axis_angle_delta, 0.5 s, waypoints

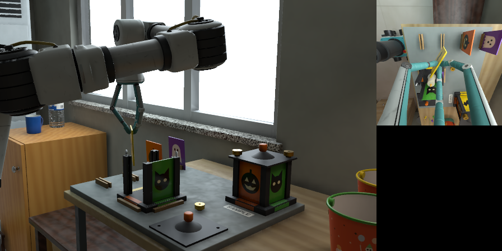R 474 9 990, 4 0 -100, 83 -55 3, 0, tips 0 -10 198, 5 2 198, -4 2 198. Base. Camera -244 -947 1224, 70 70 -18, 71 -71 1

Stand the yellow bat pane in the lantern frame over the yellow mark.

position: -3.9 -9.0 7.6; rotation: 0.02 0.04 -1.00 54.9; gripper: 0.8; thumb: 0.0 1.2 -0.4; index: -1.7 -1.0 -0.8; middle: 1.7 -0.9 -0.8
base: 0.0 0.1 0.0
